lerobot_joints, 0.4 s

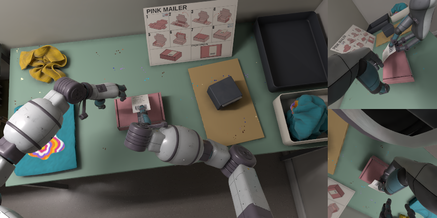R joints 67 11 -58 114 19 -110 -117, 663 83 932, 91 3 -42, -42 -1 -91, 0, tips 21 47 154, 30 63 155, 6 64 154. L joints 107 56 -93 98 105 -50 -36, 723 210 928, -1 1 -100, -36 93 1, 66, tips 21 -15 153, 30 -101 154, 6 -101 155. Torso joints 462. Base. Camera 297 35 2106, 30 -4 -95, -12 -99 0
{"right_j1.pos": 67.0, "right_j2.pos": 11.4, "right_j3.pos": -58.0, "right_j4.pos": 114.5, "right_j5.pos": 19.5, "right_j6.pos": -110.5, "right_j7.pos": -117.3, "right_grip.pos": 0, "right_thumb_x.pos": 21.4, "right_thumb_y.pos": 46.9, "right_thumb_z.pos": 153.5, "right_index_x.pos": 30.3, "right_index_y.pos": 62.9, "right_index_z.pos": 155.0, "right_middle_x.pos": 6.5, "right_middle_y.pos": 63.6, "right_middle_z.pos": 154.5, "left_j1.pos": 107.2, "left_j2.pos": 56.4, "left_j3.pos": -93.4, "left_j4.pos": 98.0, "left_j5.pos": 105.3, "left_j6.pos": -49.6, "left_j7.pos": -35.6, "left_grip.pos": 56, "left_thumb_x.pos": 21.0, "left_thumb_y.pos": -14.8, "left_thumb_z.pos": 153.5, "left_index_x.pos": 29.7, "left_index_y.pos": -101.5, "left_index_z.pos": 154.2, "left_middle_x.pos": 5.6, "left_middle_y.pos": -101.3, "left_middle_z.pos": 154.6, "t1.pos": 462.1, "forward.pos": 0.0, "left.pos": 0.0, "turn_left.pos": 0.0}

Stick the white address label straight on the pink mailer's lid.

{"right_j1.pos": 67.2, "right_j2.pos": 12.1, "right_j3.pos": -59.1, "right_j4.pos": 114.0, "right_j5.pos": 19.7, "right_j6.pos": -109.5, "right_j7.pos": -116.0, "right_grip.pos": 0, "right_thumb_x.pos": 21.4, "right_thumb_y.pos": 57.6, "right_thumb_z.pos": 150.3, "right_index_x.pos": 29.2, "right_index_y.pos": 57.1, "right_index_z.pos": 152.3, "right_middle_x.pos": 5.9, "right_middle_y.pos": 60.0, "right_middle_z.pos": 153.3, "left_j1.pos": 107.0, "left_j2.pos": 55.8, "left_j3.pos": -93.4, "left_j4.pos": 97.8, "left_j5.pos": 105.0, "left_j6.pos": -49.1, "left_j7.pos": -35.8, "left_grip.pos": 54, "left_thumb_x.pos": 21.0, "left_thumb_y.pos": -15.8, "left_thumb_z.pos": 153.5, "left_index_x.pos": 29.7, "left_index_y.pos": -99.5, "left_index_z.pos": 155.2, "left_middle_x.pos": 5.6, "left_middle_y.pos": -99.3, "left_middle_z.pos": 154.6, "t1.pos": 462.4, "forward.pos": -0.1, "left.pos": 0.0, "turn_left.pos": 0.0}
